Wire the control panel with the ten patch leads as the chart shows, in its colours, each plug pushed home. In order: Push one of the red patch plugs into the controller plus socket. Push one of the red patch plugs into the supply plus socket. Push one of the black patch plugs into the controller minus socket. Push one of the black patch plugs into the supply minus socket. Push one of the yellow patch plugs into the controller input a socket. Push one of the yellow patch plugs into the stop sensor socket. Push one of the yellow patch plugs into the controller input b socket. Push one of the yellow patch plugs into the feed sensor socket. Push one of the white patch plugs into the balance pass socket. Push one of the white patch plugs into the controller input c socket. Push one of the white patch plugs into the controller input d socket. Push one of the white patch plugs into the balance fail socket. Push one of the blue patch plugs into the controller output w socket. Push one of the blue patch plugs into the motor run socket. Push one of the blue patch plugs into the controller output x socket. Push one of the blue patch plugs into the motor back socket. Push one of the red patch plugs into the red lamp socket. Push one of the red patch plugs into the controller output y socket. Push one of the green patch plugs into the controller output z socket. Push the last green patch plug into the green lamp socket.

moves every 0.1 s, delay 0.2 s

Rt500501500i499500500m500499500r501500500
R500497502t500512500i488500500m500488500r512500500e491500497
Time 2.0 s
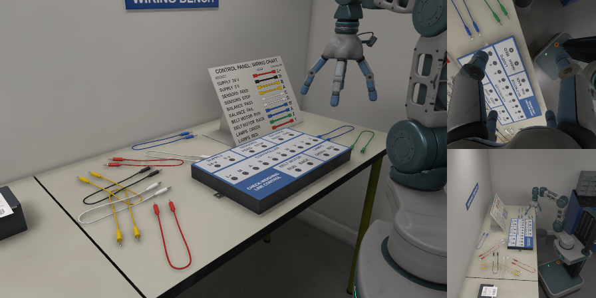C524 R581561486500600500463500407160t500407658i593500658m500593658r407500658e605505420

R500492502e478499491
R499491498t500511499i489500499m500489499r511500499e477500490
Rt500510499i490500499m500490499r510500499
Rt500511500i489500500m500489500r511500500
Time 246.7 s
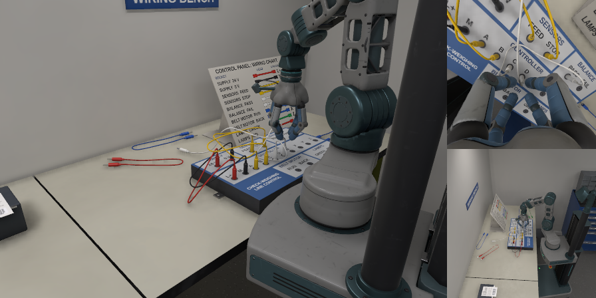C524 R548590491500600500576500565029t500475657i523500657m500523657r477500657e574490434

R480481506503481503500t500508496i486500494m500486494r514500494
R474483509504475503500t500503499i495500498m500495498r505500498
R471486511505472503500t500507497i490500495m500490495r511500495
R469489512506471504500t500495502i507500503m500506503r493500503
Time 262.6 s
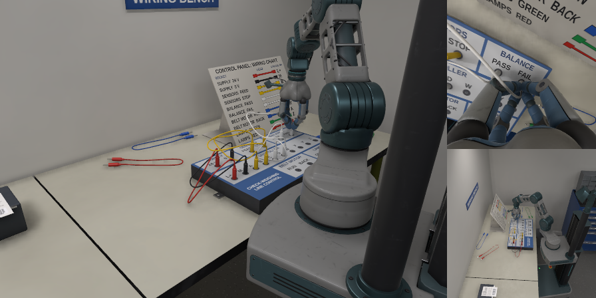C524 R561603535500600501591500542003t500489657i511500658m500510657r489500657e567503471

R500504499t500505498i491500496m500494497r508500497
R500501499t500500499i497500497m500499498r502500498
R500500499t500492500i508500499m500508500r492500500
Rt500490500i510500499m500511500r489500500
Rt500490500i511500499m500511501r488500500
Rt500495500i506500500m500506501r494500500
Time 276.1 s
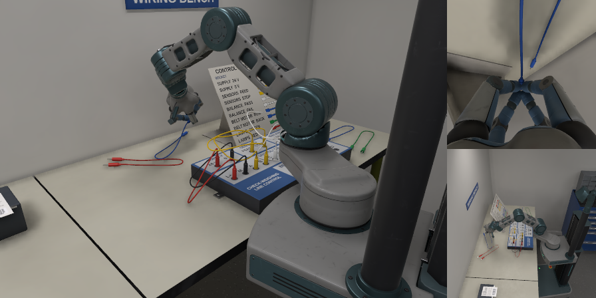C524 R469595546510575565455445570004t500486655i513500655m500509653r490500653e508511461

R498465479491508521500t500521486i468500476m500473479r527500479
R499465480489508521500t500523484i465500472m500470476r530500476
R499465481488508522500m500471476e541485492
R500466482487509522500e540488493
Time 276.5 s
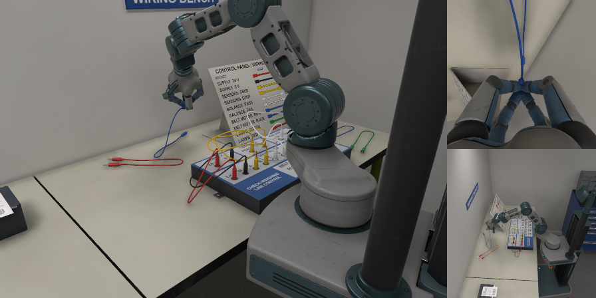C524 R468580536492583556480444580003t500486655i513500655m500508653r491500653e524500455

R500466482487509522500e536490494
R499467483486509521500
R500467484485509521500
R501466484485509521500
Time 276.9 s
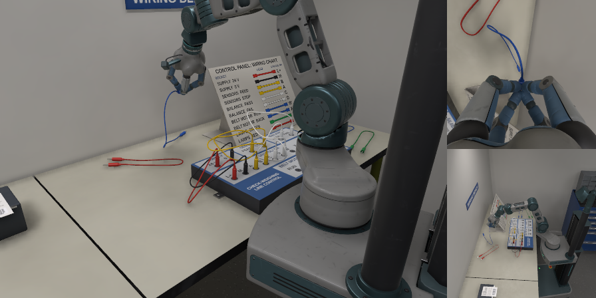C524 R467566528472586543508457590003t500486655i513500655m500508653r491500653e539496452

R501466484484509520500
R500466484483508519500
R500467484482508519500
R501465483482507518500
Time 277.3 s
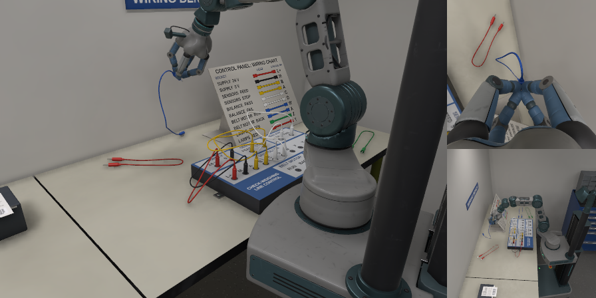C524 R467551521452582530530483594003t500486655i513500655m500508653r491500653e550494450

R502465482482507518500
R504466481482506517500
R509468480482506516500
R520478480481505515500
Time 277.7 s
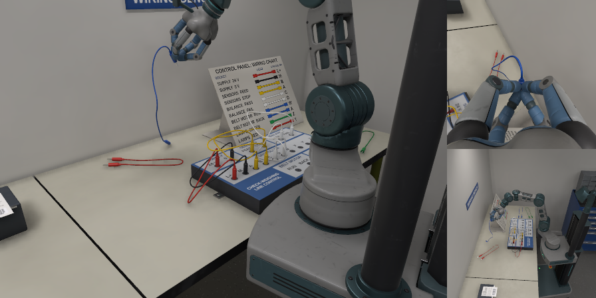C524 R467536513434573517541516590003t500486655i513500655m500508653r491500653e557493451

R530490481482504514500
R539505486485503511500
R545516490489502508500
R548523494
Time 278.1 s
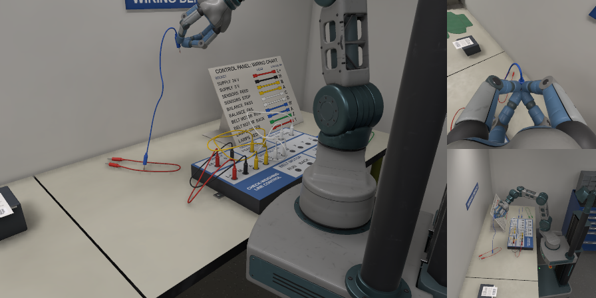C524 R476529504421561506541546579003t500486655i513500655m500508653r491500653e567492447

R550525496e528500492
R550526497
R550527498
R548529499
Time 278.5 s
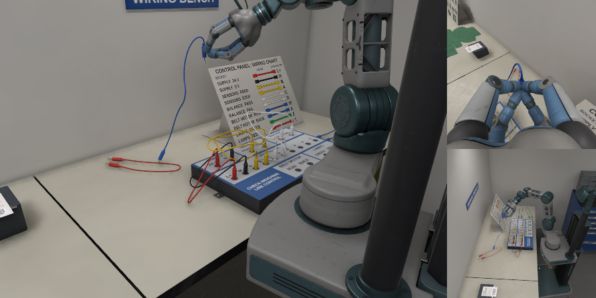C524 R496538501418557503540553575003t500486655i513500655m500508653r491500653e579492443

R547530499
R547530499
R546532499
R544535499
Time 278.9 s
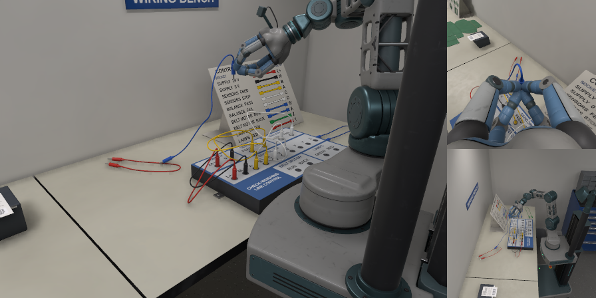C524 R517551501418557503540553575003t500486655i513500655m500508653r491500653e588493442

R543536498
R543536498
R542537498
R541538499
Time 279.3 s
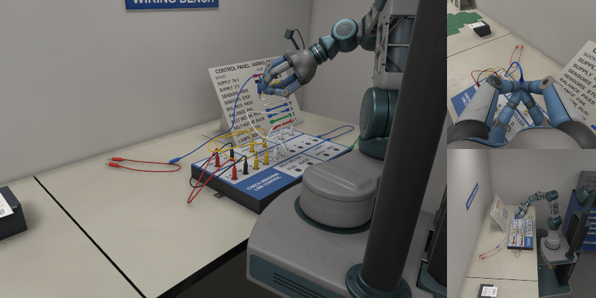C524 R536566500418557503539553575003t500486655i513500655m500508653r491500653e597497446

R539539499e528519512
R535542499e527522513
R528545499e523524515
R516541500
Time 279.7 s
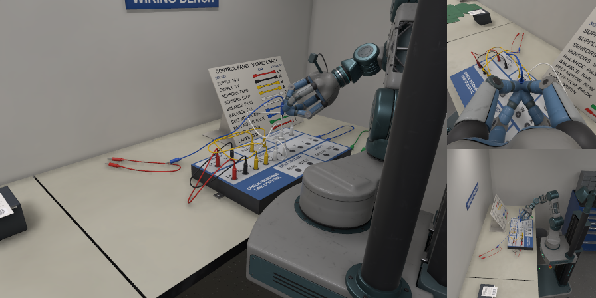C524 R554582499418557503539553575003t500486655i513500655m500508653r491500653e609505452

R505533500
R500522499
R499514500t500521486i468500475m500474479r527500479
R500508500t500519489i471500479m500477483r523500483
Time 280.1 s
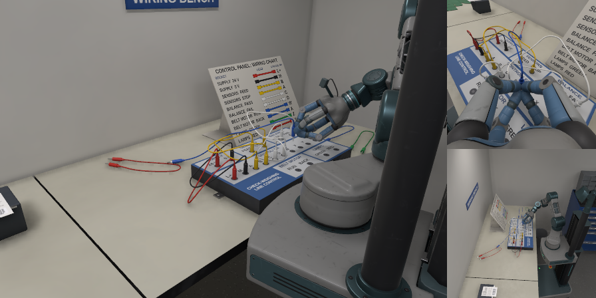C524 R560599499418557502539553575003t500486655i513500655m500508653r491500653e614512457

Rt500513492i478500486m500484489r516500489
R500501500t500509495i485500491m500490494r510500494
hold
hold
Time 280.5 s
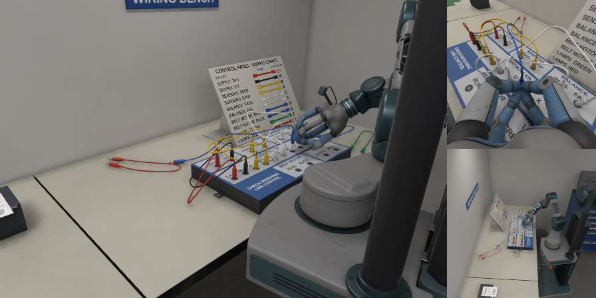C524 R560602499418557503539553575003t500486655i513500655m500508653r490500653e614513458

hold
R501502500
R501506501
R501508501
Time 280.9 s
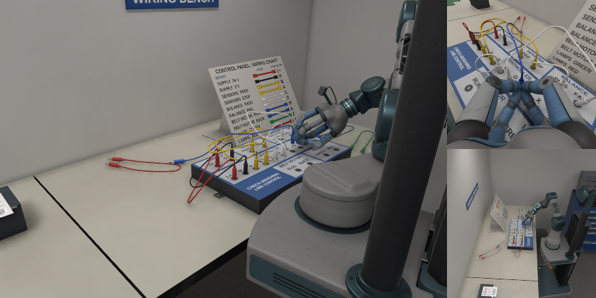C524 R560602499418557503540553575004t500486655i513500655m500509653r490500653e614514459

R500507500
R500504500
hold
hold
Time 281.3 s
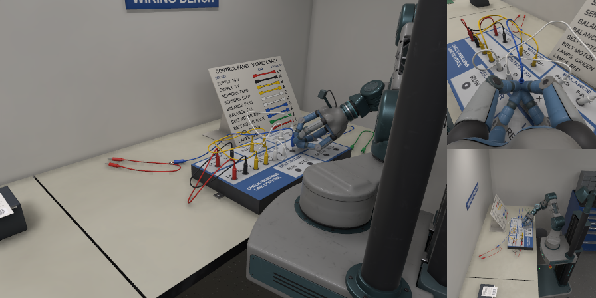C524 R560605499418557502539553575004t500486655i513500655m500509653r490500653e615515460

hold
hold
R500501500
hold
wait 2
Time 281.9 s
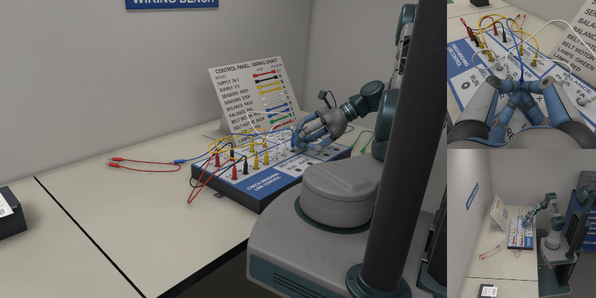C524 R560605499418557502540553575004t500486655i513500655m500509653r490500653e615515460

R501501499499501499500
R502502499499501497500
R502503499499500495500
R501504500499500495500t500510495i483500490m500487493r513500493
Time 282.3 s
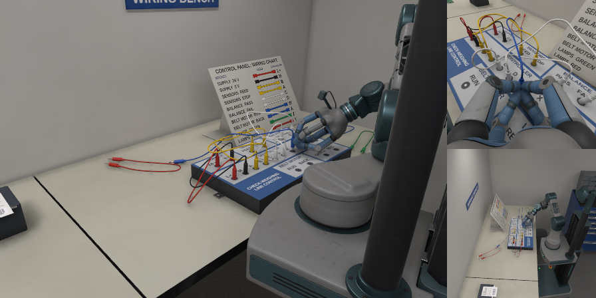C524 R560605499419558503541553574004t500486655i513500655m500509653r490500653e614515460

R499505500499500495500t500513492i479500486m500484489r517500489
R499506500499500495500t500516491i475500483m500480486r521500486
Rt500511494i482500489m500487491r514500491
Rt500512494i481500488m500486491r514500491
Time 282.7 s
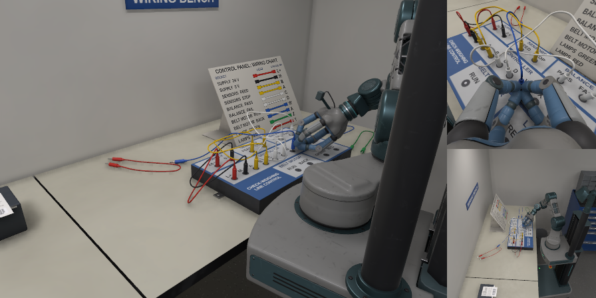C524 R561607499423564502544551574004t500486655i513500655m500509653r490500653e612512459

Rt500514492i477500485m500482488r518500488
Rt500517490i473500482m500478485r522500485
R500502500500500499500t500520488i470500478m500475481r525500481
Rt500522486i467500474m500472478r528500478
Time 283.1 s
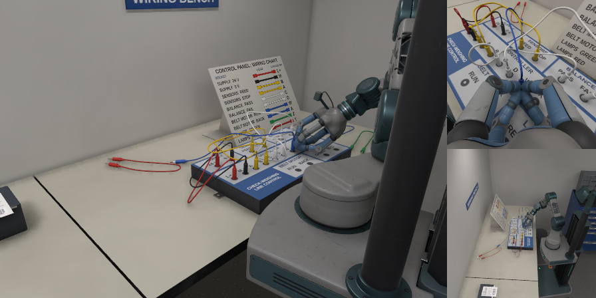C524 R561607499424565502545551573004t500486655i513500655m500509653r490500653e612512459

Rt500523485i465500472m500471476r530500476
R500501500t500522485i466500473m500472477r529500477
R500500500t500522486i467500475m500473478r528500478
R500499499t500520488i470500478m500476482r525500481
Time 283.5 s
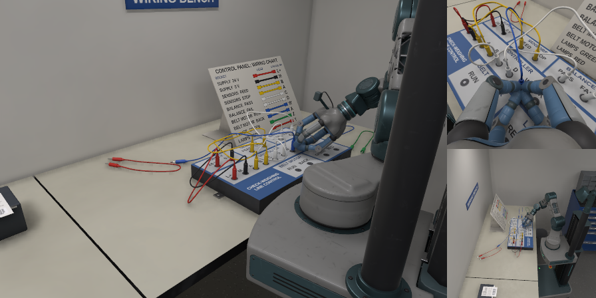C524 R561607499424565502545551574003t500486655i513500655m500508653r491500653e611512459

Rt500510494i483500489m500489492r512500492
R500498500t500496501i503500500m500508503r493500502
R500495500t500491502i510500502m500515504r486500504
R497491500500500491500t500490503i512500503m500514505
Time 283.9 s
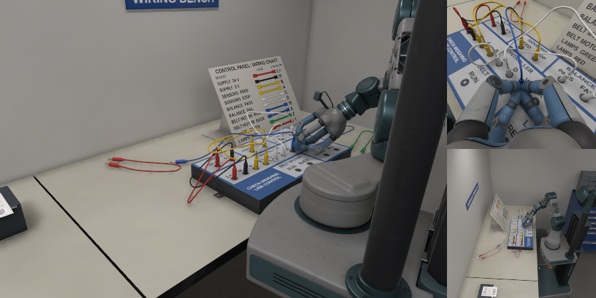C524 R561607499424565502545550573004t500486655i513500655m500509653r490500653e611512458

R493489499499500476500t500491502i511500503m500510503r491500503
R488489499499500465500t500497501i504500501
R488490500499500461500t500501500
R490492500499500461500t500504498i495500498m500496498r504500498
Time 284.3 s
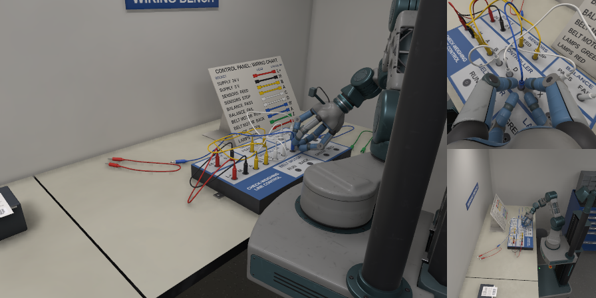C524 R559604499441580501556540573028t500475658i524500658m500522657r478500657e597500449

R490493501499500461500t500510495i484500493m500484493r515500493
R491495500499500469500t500505500i495500500m500496500r504500500
R494497500500500483500t500501502m500499502r501500502
Rt500499503i502500504m500502504r498500504
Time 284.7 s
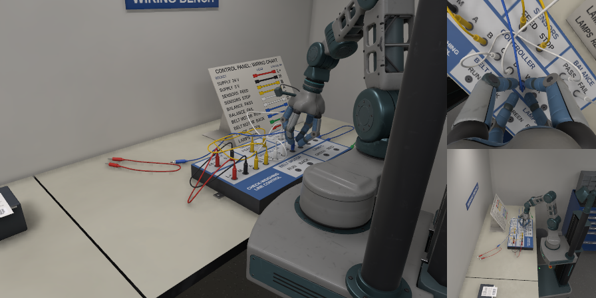C524 R556601499491600500568506573015t500482655i516500654m500515654r484500654e578493444

R501500500t500503501i498500502m500499502r501500502
Rt500505500i496500500m500496500r504500500
Rt500505500i494500500m500495500r505500500
Rt500505500i494500500m500495500r505500500
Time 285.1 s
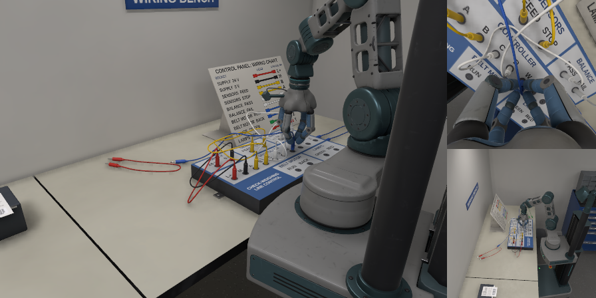C524 R556601499500600500568500573014t500483658i516500658m500516658r484500658e577493444

Rt500505500i495500500m500495500r505500500
Rt500501499i498500499m500498499r502500499
Rt500505497i491500495m500491495r509500495
R500502500
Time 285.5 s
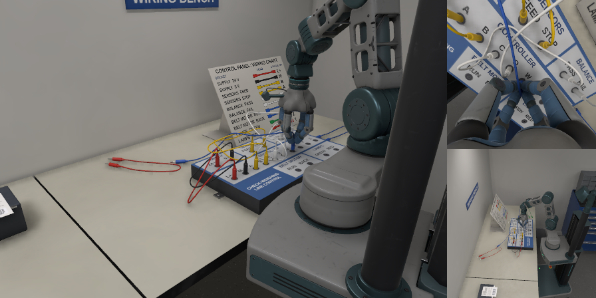C524 R556601499500600500568500573006t500487658i513500659m500513658r487500658e577493444

R500504500i491500495r508500496
R500506500e502504503
R500507500m500493497
R500509499
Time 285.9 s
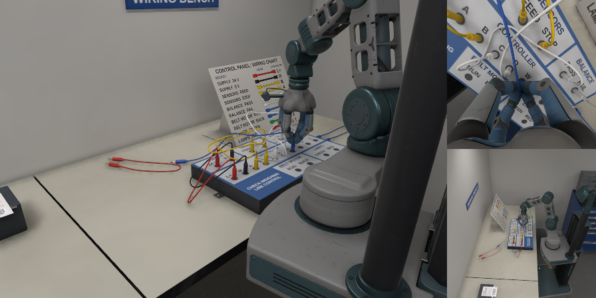C524 R556601499500600500568500573004t500488657i512500658m500511657r489500657e577494444

R500510499
R500509499
R500507499t500504498m500493496
hold
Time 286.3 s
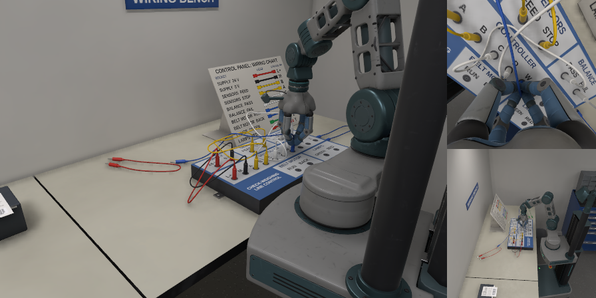C524 R556603499500600500568500573004t500488657i512500657m500511657r489500657e577494445

hold
R500503499499500500500t500502499i496500498m500496498r503500498
R500500499t500499500i501500500m500500501r499500500
Rt500497500i502500500m500502500r497500500
R500500499t500496500i504500500m500504500r496500500
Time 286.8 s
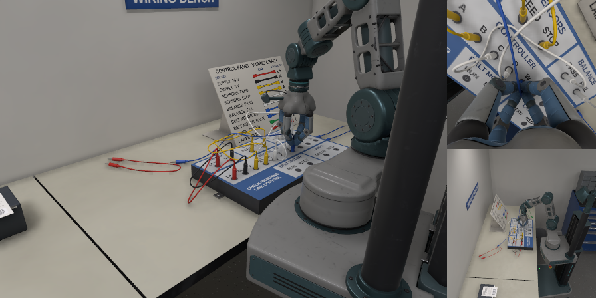C524 R556603499500600500569500573004t500488657i512500657m500512657r489500657e577494445

Rt500491500i509500499m500510499r491500500
Ri510500500m500510500
Ri506500500m500507500
Rm500502500
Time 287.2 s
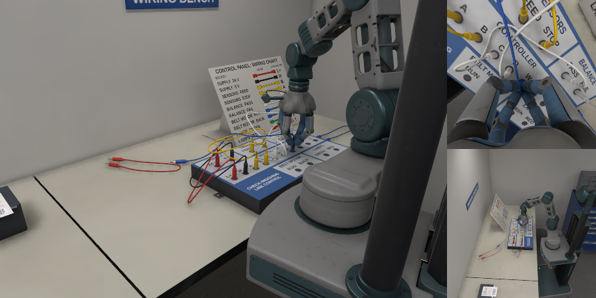C524 R556603499500600500569500573017t500482657i518500657m500518657r483500657e577494445

Rt500498501
Rt500496501i501500500m500501500r498500500
R500496500
R500492500
R499486500
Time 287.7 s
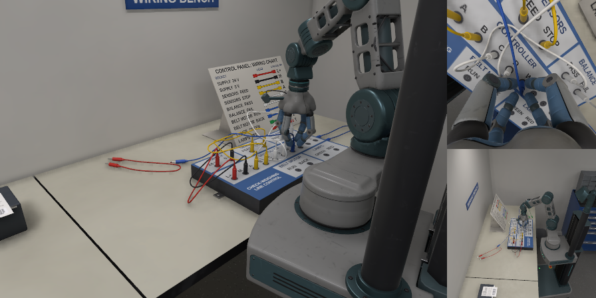C524 R556603499500600500569500573026t500477657i523500657m500522657r478500657e577494445

R499481500
R500474500t500501500
R500470500
R495473500500495501500t500506498i492500497m500492497r507500497
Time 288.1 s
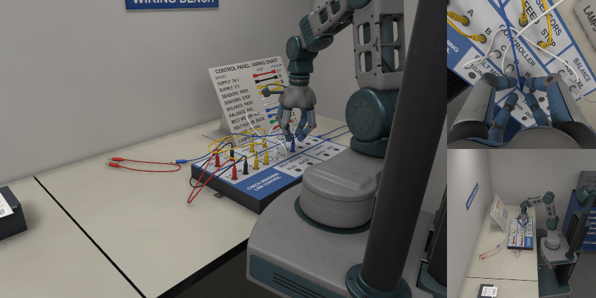C524 R556596499500600500569500573029t500475658i523500657m500523657r477500657e579493440

R488479501500488502500t500503500i498500500m500498500r502500500
R481483501500480504500t500507497i490500496m500491496r509500496
R476484501500473505500t500499500i502500501m500502501r497500501
R474486500501470506500t500499501r498500502
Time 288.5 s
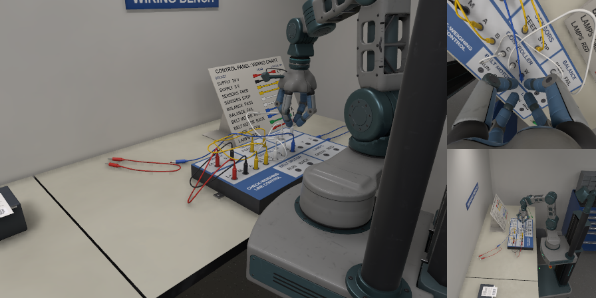C524 R552585499497600500559501581021t500479657i519500656m500519656r480500656e579492437

R472489500502469506500
R471492500503469506500
R470494500503470506500i501500501m500501501
R469496500504470506500
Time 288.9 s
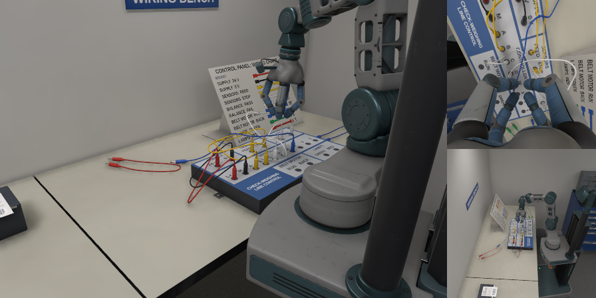C524 R541579499489599500518502598022t500479658i520500657m500520657r479500658e577492438

R469497500505470507500
R469498500506470507500
R469499500506471506500
R469500500506471506500
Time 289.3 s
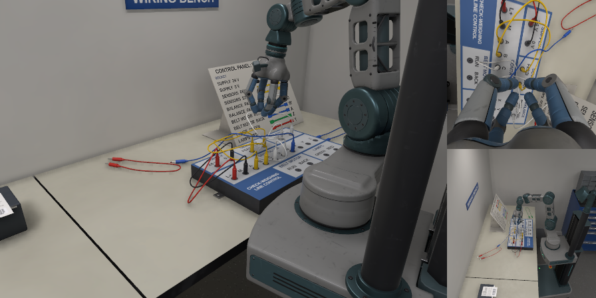C524 R527577499481598499473495596023t500479658i521500658m500521657r479500658e574492441

R468501501507471507500e494506511
R469503500508471507500
R469504500509471507500
R468505500510471506500
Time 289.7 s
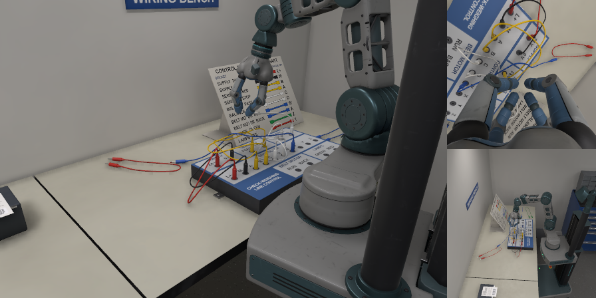C524 R513577499472596499435482574023t500479658i521500658m500521657r479500658e571494446

R469506500510472506500
R469506500510472507500
R469507500511472507500
R469509501512473507500
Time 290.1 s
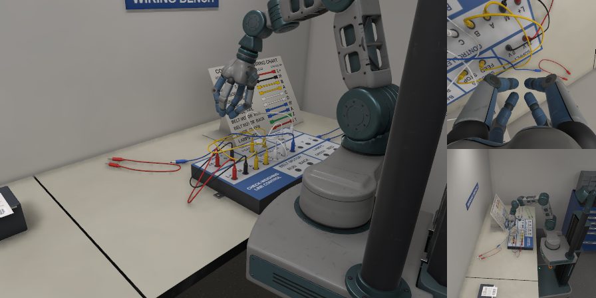C524 R500580499464593498413467537023t500479658i521500658m500521657r479500658e565496450

R470510500513473506500
R470512500513473506500
R470514500514473507500
R472516500514474507500
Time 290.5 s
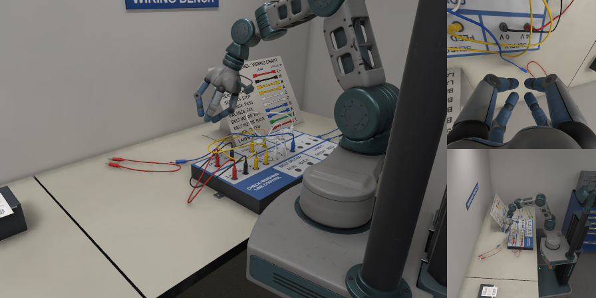C524 R486584499457590498410457492023t500479658i521500658m500521657r479500658e559499455

R473517500515474507500e487513510
R473521500515475507500e487516510
R476524500515476506500
R481524500512482505500
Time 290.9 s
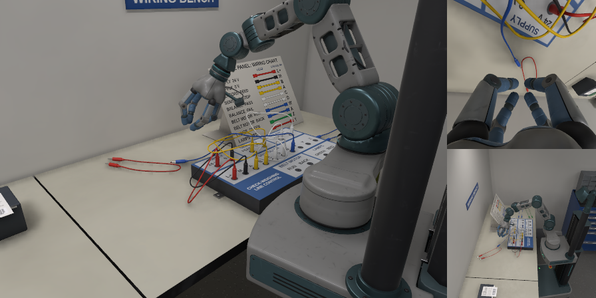C524 R473591500449586497427455450023t500479658i521500658m500521657r479500658e553505460

R486522500508489503500
R494515500504495502500
R498506500
hold
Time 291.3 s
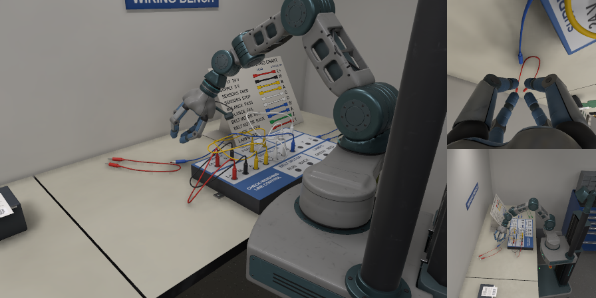C524 R465600500444583497444460428023t500479658i521500658m500521657r479500658e548510463

R501500500
hold
hold
R500514500500499500500
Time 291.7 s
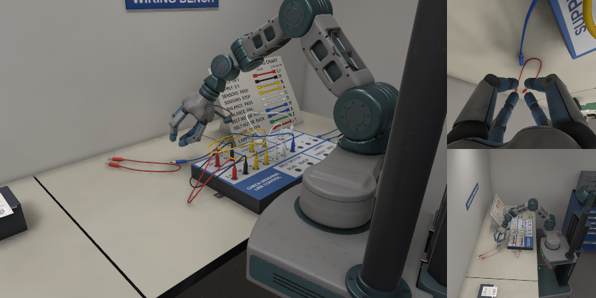C524 R465601499444583498444460427023t500479658i521500658m500521657r479500658e548510463

R500528500
R500534500500499501500
R500532500
R501525499500499501500
